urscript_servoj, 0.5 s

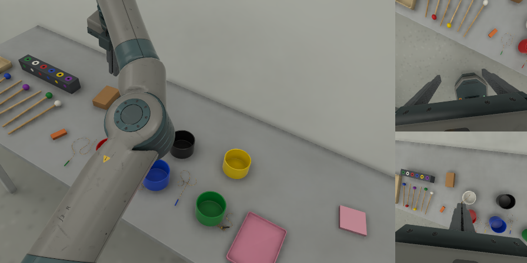R joints 117 34 -105 53 111 -87 47, 792 -350 1081, 24 14 -96, -45 -86 -24, 3. L joints 113 20 -94 81 -70 97 -119, 644 79 1038, 0 0 -100, 0 -100 0, 128. Torso joints 573. Camera 54 -502 1630, 67 -10 -74, -7 -100 7
servoj([2.0347, 0.6012, -1.8351, 0.9274, 1.9356, -1.5267, 0.8211]) # right
rq_move(249) # right
servoj([1.9671, 0.3541, -1.6380, 1.4148, -1.2166, 1.6978, -2.0709]) # left
rq_move(0) # left
set_torso([0.573])

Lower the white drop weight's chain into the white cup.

servoj([1.8394, 0.4896, -1.9293, 0.7974, 1.9080, -1.5371, 0.7702]) # right
rq_move(255) # right
servoj([1.9683, 0.3540, -1.6375, 1.4144, -1.2157, 1.6990, -2.0709]) # left
